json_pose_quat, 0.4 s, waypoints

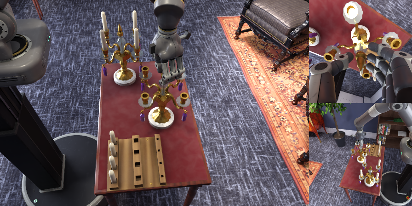R 583 -70 301, 0 -1 -100, 36 -93 1, 33, tips 0 -30 176, 30 27 178, 0 27 178, -30 26 178. Base. Camera 421 -699 917, 12 62 -78, 98 -17 2
{"arm": {"position": [0.583, -0.070, 0.301], "rotation": [0.003, 0.983, 0.182, 0.000], "gripper": 0.033, "thumb": [0.000, -0.030, 0.176], "index": [0.030, 0.027, 0.178], "middle": [0.000, 0.027, 0.178], "ring": [-0.030, 0.026, 0.178]}, "base": [0.000, 0.000, 0.000]}

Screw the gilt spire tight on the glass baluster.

{"arm": {"position": [0.584, -0.070, 0.300], "rotation": [0.001, 0.876, 0.483, 0.002], "gripper": 0.018, "thumb": [0.000, -0.020, 0.176], "index": [0.030, 0.022, 0.178], "middle": [0.000, 0.021, 0.178], "ring": [-0.030, 0.021, 0.178]}}
